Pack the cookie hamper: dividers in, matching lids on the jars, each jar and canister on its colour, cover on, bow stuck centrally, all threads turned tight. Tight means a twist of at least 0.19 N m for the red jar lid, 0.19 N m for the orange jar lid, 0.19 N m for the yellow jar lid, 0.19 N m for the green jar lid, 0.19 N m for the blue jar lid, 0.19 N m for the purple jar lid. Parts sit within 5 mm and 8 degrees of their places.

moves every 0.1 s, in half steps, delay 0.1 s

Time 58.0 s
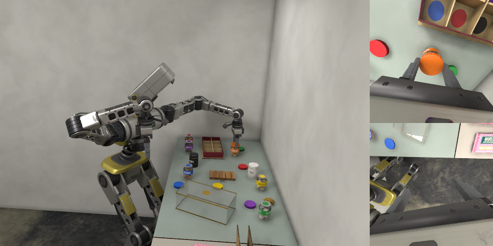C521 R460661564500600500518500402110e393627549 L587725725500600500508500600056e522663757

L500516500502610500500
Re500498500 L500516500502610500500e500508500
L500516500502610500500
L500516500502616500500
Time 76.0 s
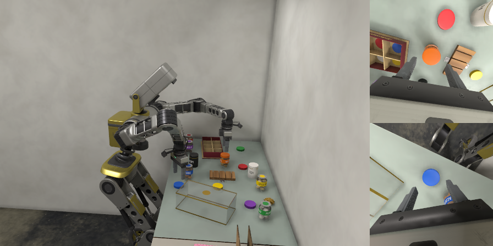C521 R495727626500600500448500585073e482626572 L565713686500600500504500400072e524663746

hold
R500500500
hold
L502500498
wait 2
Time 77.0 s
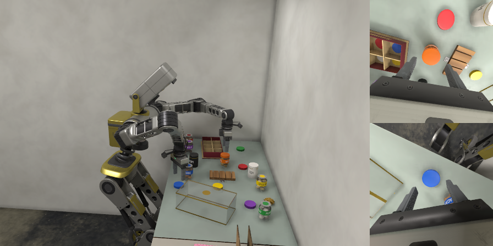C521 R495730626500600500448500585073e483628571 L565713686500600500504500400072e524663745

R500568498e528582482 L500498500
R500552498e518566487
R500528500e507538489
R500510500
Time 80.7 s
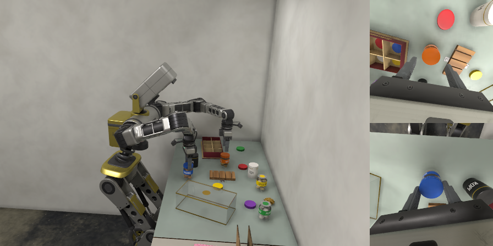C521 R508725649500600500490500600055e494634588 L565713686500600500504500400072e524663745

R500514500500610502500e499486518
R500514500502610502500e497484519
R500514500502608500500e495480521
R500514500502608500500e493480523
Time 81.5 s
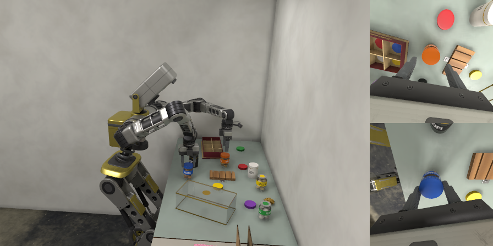C521 R508725649500600500600500503055e491624596 L565713686500600500504500400072e524663745

R498514500500608500500e489476538
R498514500500608500500
R500514500500610500500e494490527
R500514500500610500500e500498514
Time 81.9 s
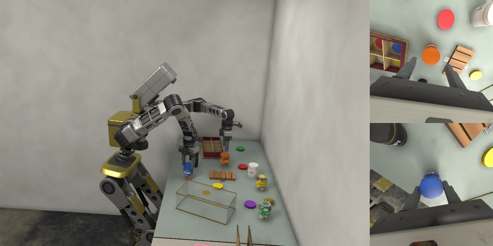C521 R508725649500600500571500430055e488619603 L565713686500600500504500400072e524663745

R500514500500610498500e505504505
R500514500500608498500e505506503
R500514500500608500500e501502510
R498514500500610500500e501502510
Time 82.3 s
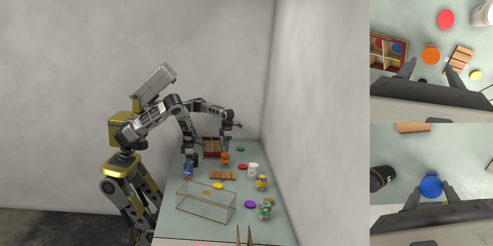C521 R508725649500600500498500400055e488618604 L565713686500600500504500400072e524663745

R498514500500610500500e503504508
R498514498500606500500e505506503
R498514498500596500500e505504505
R500514500502578500500e505506503
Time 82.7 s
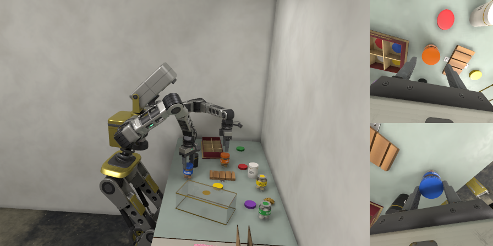C521 R508725649500600499427500432055e487618604 L565713686500600500504500400072e524663745

R498514500502546500500
hold
R498514498500504500500
hold
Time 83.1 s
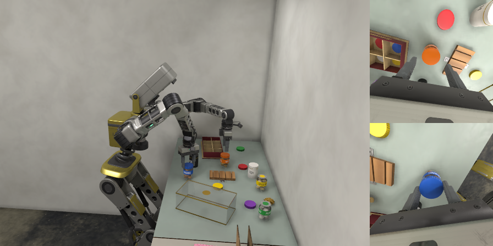C521 R508725649500600500411500455055e487618605 L565713686500600500504500400072e524663745

R500512498
R500502498500498500500
R501488496500492500500
R508466489500476500500
R516448484500456500500
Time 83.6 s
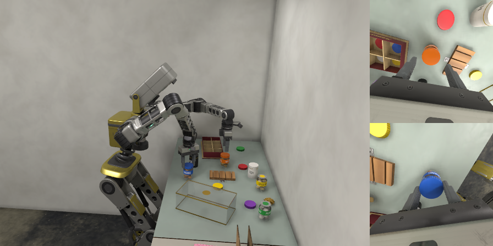C521 R508725649500600500412500453055e487618604 L565713686500600500504500400072e524663745

R526456472500430502500
R533470465500410502500e505524435
R539486460500402500500e506530443
R539496460500398500500e509538446
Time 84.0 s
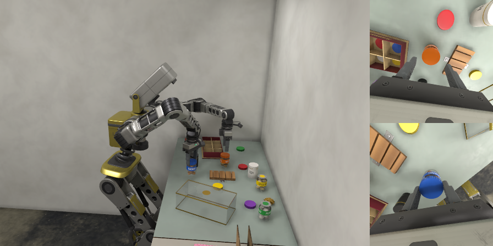C521 R513716643500600500445500417055e486620590 L565713686500600500504500400072e524663745

R539500460500396500500e507542451
R539500460500396500500e506540457
R539500460498396498500e502536459
R539500460500396498500e501534467
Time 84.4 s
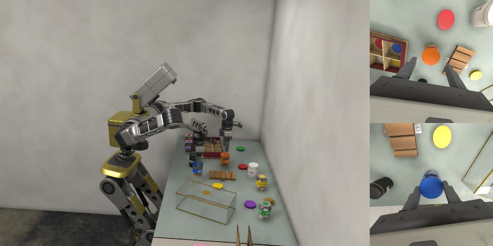C521 R522715635499600500519500402055e488628579 L565713686500600500504500400072e524663745

R539500460500398500500e502534471
R539500460498398500500e500532472
R538500458498396500500e501530478
R539500460500396500500e499528480 L498502498
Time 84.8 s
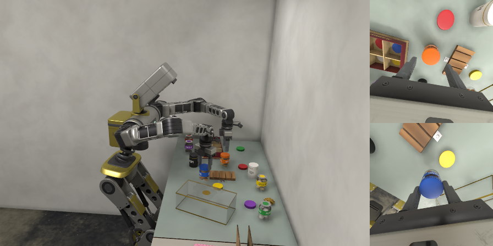C521 R530715626500600500582500443055e488636572 L565713686500600500504500400072e524663745

R539500460500396500500e500526484 L496500488499504494500
R537500460500396500500e502526488 L492500473498506486500
R537500460500396500500e503524490 L486500445498512474500
R539500460500396498500e503524492 L481500420499518464500
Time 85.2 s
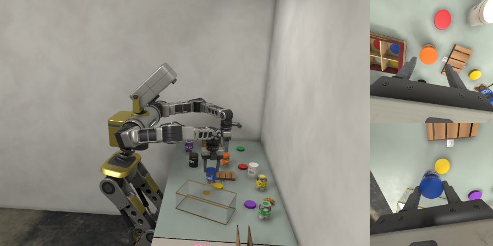C521 R539715617499600500598501518055e488642568 L564713683505600500502500400072e524663745

R539500460500396498500e503522495 L476496400498520456500
R538502458498396500500e504522497 L472496391495522450512
R537512462500400500500e508526501 L472494385493524449500
R531526465500410500500e508526503 L469496383491524449500
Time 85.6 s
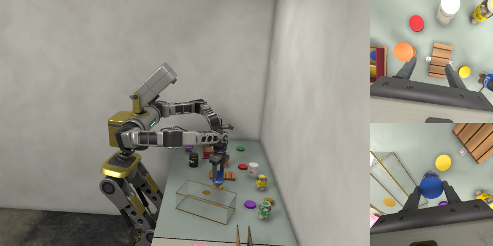C521 R547715608500600500557500582055e489647567 L559712663536593495487500401077e527663737

R524538472500430498500 L469508383487524449500
R518542483500452498500 L469520383485524450500
R509534493500474500500 L469542383483524450500
R504520497 L467560383479524452500
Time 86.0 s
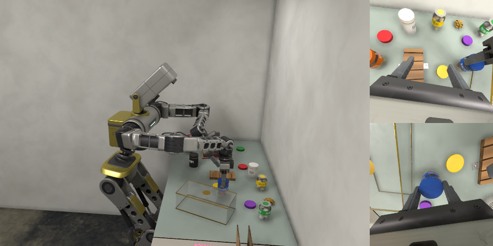C521 R553723602500600500507500600055e491654568 L552714637566572478469500405084e530666719

R500508500 L466568392480524456500
L470564405480520460500
L478550432486514472500
L490532461492508483500
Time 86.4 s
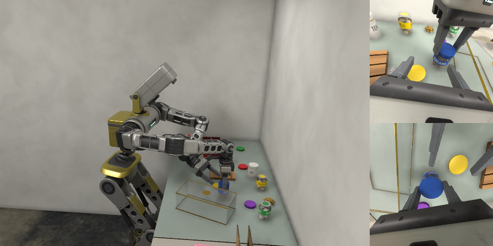C521 R553725602500600500503500600055e491655568 L545727613580542457453500412084e526681700

L507518479497504492500
L520512485
L530514486500500500500
L536516481
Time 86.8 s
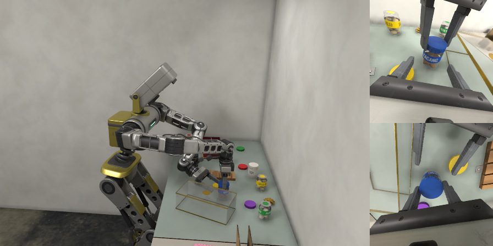C521 R553725602500600500504500600055e491655568 L545732606581534452449500414084e524686695

L537516479
L536514481
L526510486
L517506490
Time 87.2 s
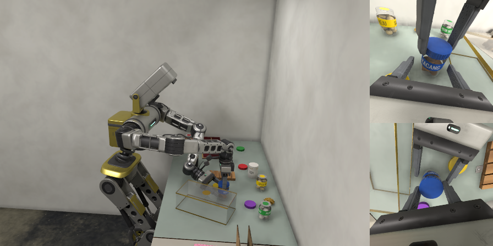C521 R553725602500600500504500600055e491655568 L553736602581534452449500414084e523687692

L509504495
L504502499500500500460
L500500500500500500460
L498500500500500500460
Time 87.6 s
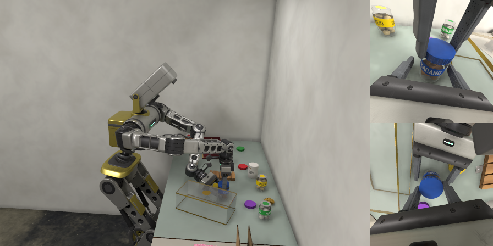C521 R553725602500600500504500600055e491655568 L556737601581534452449500414083e522687691

R500502498 L500500502500500500460
L500500502500500500490
L500500502500500500490
L500500502500500500490
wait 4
R500502498498530500500
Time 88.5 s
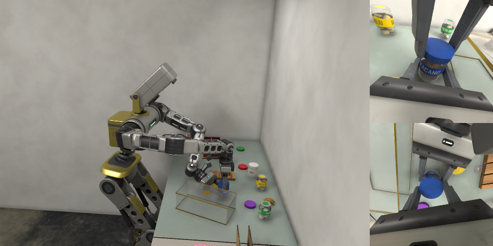C521 R553725602500600501504499600055e491655568 L556737600581535452449500414055e522687692

R500502498498564500500
R500502498500588500500e500492502
R500502498500600500500
R500502498498606500500e503490506
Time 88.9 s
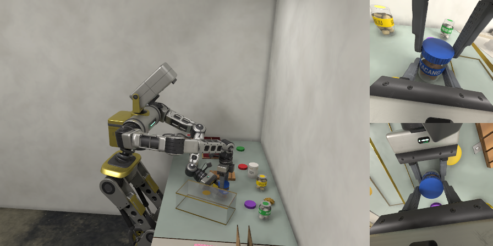C521 R553725602500600501552499585055e491655568 L556737600580535452449500414055e522687692

R500502498498608500500
R500502498498606500500e503492506
R500502498498606500500
R500502498498608500500e503488508
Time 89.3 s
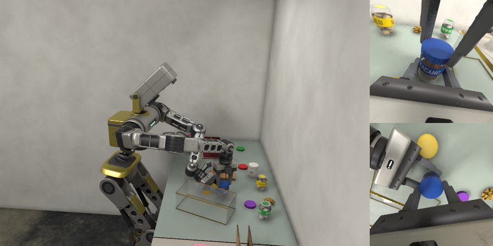C521 R553726602500600501598500522055e491653569 L556737601580535452449499414055e522687692

R500502498498608500500
R500502498498606500500e503490508
R500502498500606500500
R500502498500608500500e503488508
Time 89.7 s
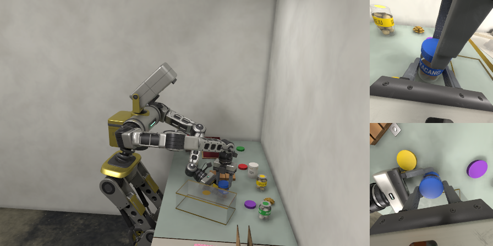C521 R553726602500600500583500445055e492651570 L556737601580535452449499414055e522687692

R500502498500608500500
R500502498500608500500e503488508
R500502498500606502500
R500502498498606502500e504486514
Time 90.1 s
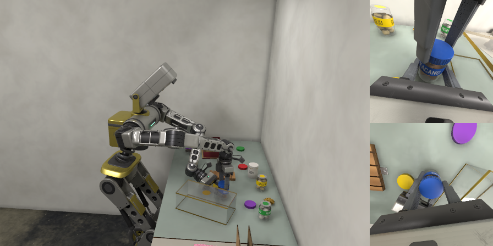C521 R553726602500600501517501401055e492648571 L556737601580535452449500414055e522687692

R500502498498608500500
R500502498498608500500e502502502
R500502498500606500500
R500502498500606500500
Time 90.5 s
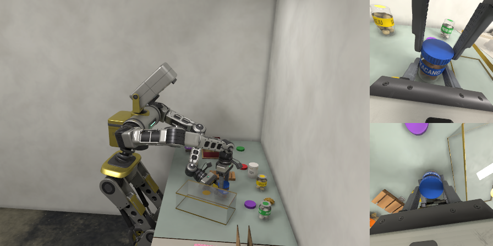C521 R554726602500600500441500419055e492647572 L556737601580535452449499414055e522687692

R500502498498606500500
R500504498498594500500
R500502498500578500500
R500502498500548500500
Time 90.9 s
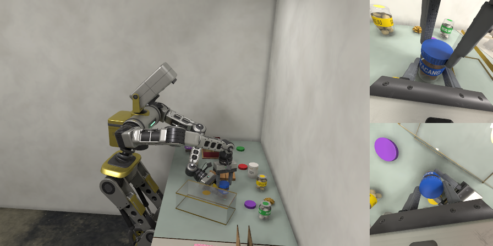C521 R553726602500600500402500478056e492646572 L555737600580535450447499415056e522687692

hold
hold
hold
R500502500500504500517 L504500501500494500529
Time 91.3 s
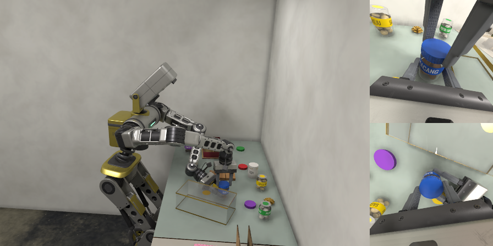C521 R554726602500600500400500491055e492646573 L555737600579534450447500415055e522687692

hold
R500502500500504500500 L500500500
hold
R500494502 L494498501
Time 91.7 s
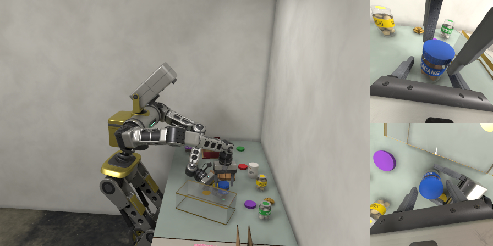C521 R553726602500600500400500493072e492646573 L556737601581534452449500414084e522687692

R500484500 L487494506
R492466497 L472484518e508488511
R474446490 L454472533500502500500e513482522
R453434480 L440454549500506500500e520474540
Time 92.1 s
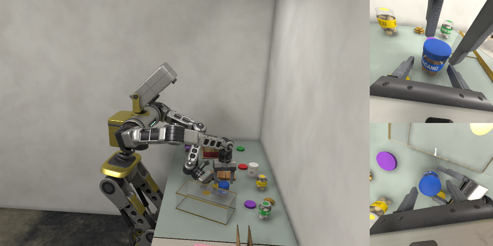C521 R552721601500600500400500493072e491644572 L551734604581534452449500414084e523686693

R427436470 L432432564500510500500e527458561
R410452462 L437418572500516498500
R399474458e418490423 L447414570500518498500
R401498457e421510426 L462428558500514500500
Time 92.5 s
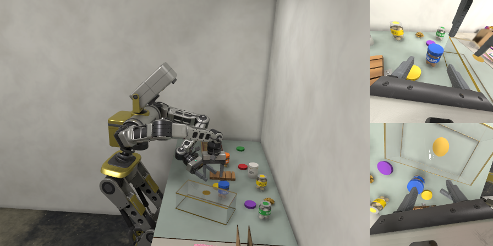C521 R535709594501600500400501493072e478633560 L537719618576534444441500420084e528678705

R412514462e429518439 L475452538500510500500
R429522470e443528452 L487474520500506500500
R453520480e463528467 L495490507
R474516490e481520482
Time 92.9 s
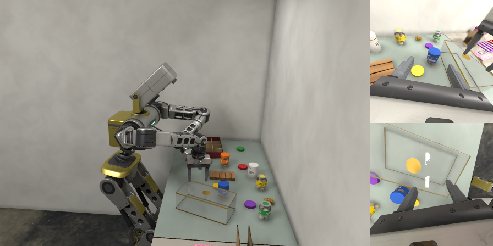C521 R518712587501600500400501493072e462637546 L532710625572534439435500424084e530670716

Re493504495
hold
hold
hold
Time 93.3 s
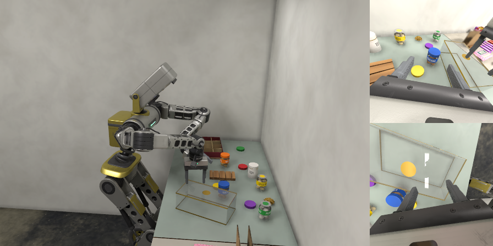C521 R516713586500600500400500493072e460639544 L532710625572534439436500424084e530669716

B500500501
B500500505
R500500500 B500500511
B500500518
B500500524
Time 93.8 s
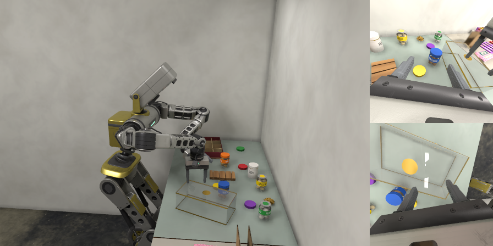C521 R518713588500600500400500491072e462639544 L533710627573534441437500422084e529669718

L500500502 B500500530
B500500535
B500500540
B500500546
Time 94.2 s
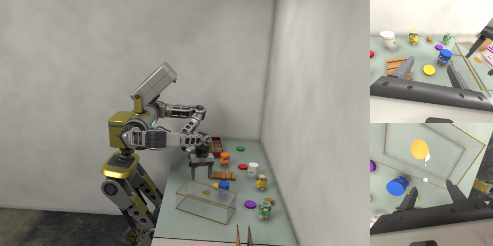C521 R525713597500600500402500481072e472639548 L536710638579534448445500416084e524669727

B500500551
R502500502 B500500555
B500500560
L502500502 B500500564
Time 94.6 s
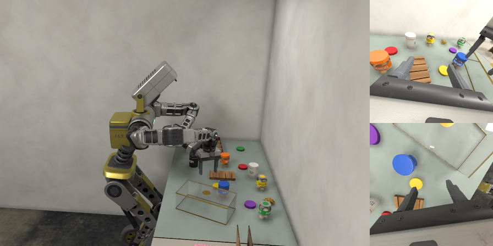C521 R534713613500600500406500466072e490639556 L539710655586534462459500409084e513669740

B500500568
B500500571
B500500574
B500500577
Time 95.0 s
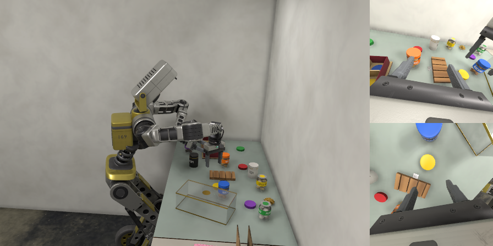C521 R543713636500600500416500446072e511639571 L539710679592534481479500402084e496669756

B500500580
B500500582
B500500583
B500500583
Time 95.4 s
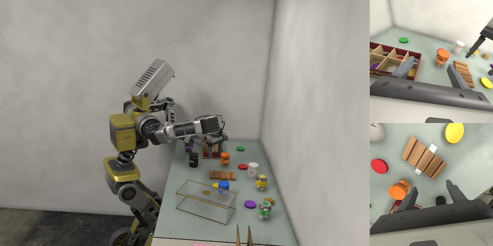C521 R546713665500600500431500427072e531639593 L532710705594534504504500400084e471669769

B500500584
B500500584
B500500584
B500500584
